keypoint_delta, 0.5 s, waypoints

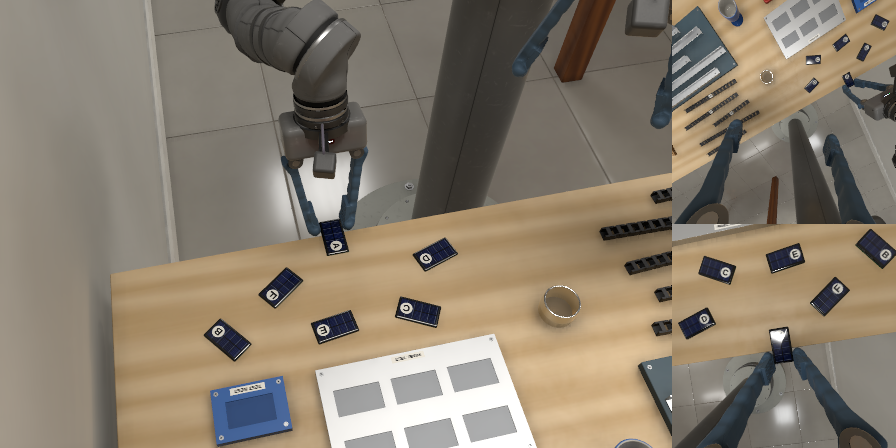R -1 758 502, 6 96 -27, -98 0 -22, 28. L 255 481 476, 0 100 0, -88 0 48, 124. Camera 766, 1 84 54, 100 -1 0

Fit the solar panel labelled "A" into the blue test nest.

R501476488468501492522501506 L500500500
